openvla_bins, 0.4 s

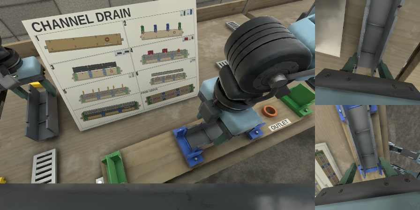R 131 55 350, 1 56 83, 36 77 -52, 68. L -376 -31 457, 0 56 83, -91 34 -23, 56. Base. Head 0 56. Camera 414, 0 -56 -83

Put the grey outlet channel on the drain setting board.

173 76 146 128 133 137 166 135 158 64 126 160 173 106 128 128 128 128 128
